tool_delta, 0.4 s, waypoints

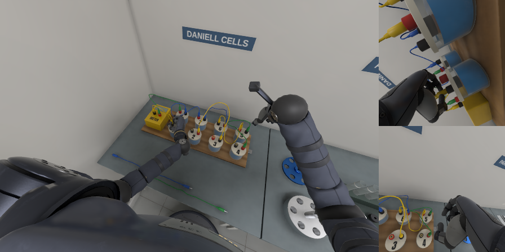R 270 436 357, -18 97 19, 72 0 69, 9, tips 18 30 107, 18 64 108, 6 44 74, -10 40 66, -21 39 60. L -108 638 515, -75 23 62, -63 1 -77, 0, tips 17 -36 105, 19 -57 108, 7 -45 63, -10 -43 56, -22 -42 51. Base. Camera 752, 0 80 60, 100 0 0

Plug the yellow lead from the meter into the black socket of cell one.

R500500500500500500499t501501500i500500500m500500500r500500500l500500500 L491501489500499501503t500503500i500498500m500500501r500500500l500500500 B500500500
